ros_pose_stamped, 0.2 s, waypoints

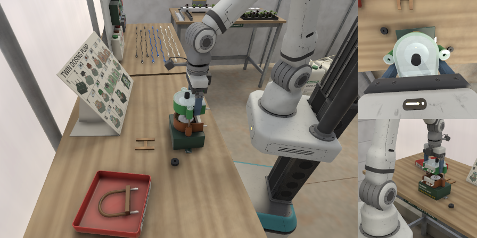R 417 213 158, 0 0 -100, 31 -95 0, 92. Base. Camera 388 801 575, 10 -76 -64, -99 -16 3
pose: {position: {x: 0.4174, y: 0.2127, z: 0.1578}, orientation: {x: 0.988, y: 0.156, z: 0.001, w: 0.002}}
gripper: {position: 0.0916}
base: {forward: 0.0000, left: 0.0000, turn_left: 0.000}

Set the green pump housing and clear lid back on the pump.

pose: {position: {x: 0.4189, y: 0.2144, z: 0.1577}, orientation: {x: 0.988, y: 0.153, z: 0.004, w: 0.003}}
gripper: {position: 0.0818}
base: {forward: 0.0001, left: 0.0000, turn_left: 0.000}
